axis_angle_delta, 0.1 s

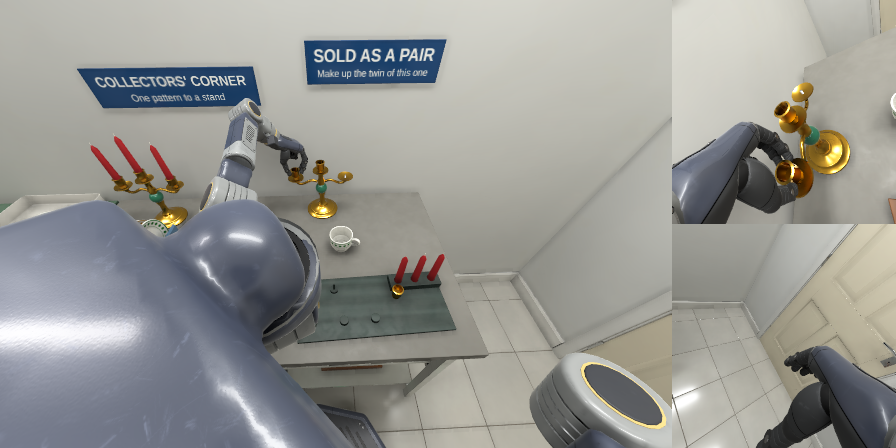R 399 -338 192, 0 0 -100, 100 0 0, 96, tips 15 -12 123, 21 106 124, 4 106 125, -13 107 122, -28 104 102. L 371 736 185, 0 0 -100, -100 3 0, 25, tips 13 -26 125, 24 -66 125, 6 -66 126, -10 -42 56, -22 -42 51. Base. Head 55 46. Camera 79 69 664, 39 57 -72, 82 -57 0

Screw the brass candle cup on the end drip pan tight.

right position: 0.0 0.0 0.0; rotation: 0.58 -0.81 0.07 0.1
left position: 0.0 -0.1 0.0; rotation: 0.00 0.00 1.00 16.1; gripper: 3.1; thumb: 0.1 0.3 0.0; index: 0.0 -0.4 0.0; middle: 0.0 -0.4 0.0; ring: 0.0 0.0 0.0; little: 0.0 0.0 0.0
base: 0.0 0.0 0.0
